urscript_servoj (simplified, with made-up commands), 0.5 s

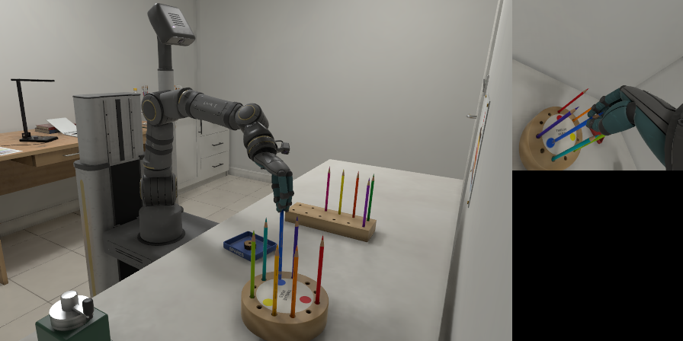R joints 47 8 44 91 -48 43 53, 562 -128 981, 22 -20 -96, 79 -54 29, 0, tips 13 32 104, 20 46 105, 6 44 105. Torso joints 356. Base. Camera 891 -728 1252, -52 80 -28, 83 55 3
servoj([0.8127, 0.1388, 0.7624, 1.5904, -0.8326, 0.7447, 0.9200])
rq_move(255)
set_thumb([0.013, 0.032, 0.104])
set_index([0.020, 0.046, 0.105])
set_middle([0.006, 0.044, 0.105])
set_torso([0.356])
set_base([0.000, 0.000, 0.0000])

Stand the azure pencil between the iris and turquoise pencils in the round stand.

servoj([0.8299, 0.1129, 0.7578, 1.6198, -0.8077, 0.7225, 0.9072])
rq_move(254)
set_thumb([0.013, 0.036, 0.103])
set_index([0.020, 0.044, 0.105])
set_middle([0.005, 0.043, 0.104])
set_base([0.000, 0.000, -0.0001])
